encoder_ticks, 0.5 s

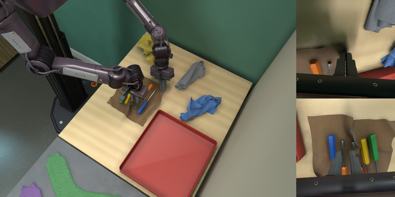R joints 13 -2 -29 67 -23 -78 -43, 450 -21 861, 1 1 -100, -100 -7 -1, 16. L joints 13 14 -23 62 -33 -36 -42, 520 122 824, 32 -31 -89, 94 -1 34, 2. Torso joints 947. Base. Camera 799 -510 1957, -24 42 -88, 85 53 2
2192,2030,1718,2816,1789,1164,1557,16,2191,2212,1783,2751,1672,1643,1575,2,947,0,0,2048

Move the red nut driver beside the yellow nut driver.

2182,2019,1648,2808,1780,1194,1545,16,2191,2211,1782,2751,1672,1643,1575,0,947,0,0,2048
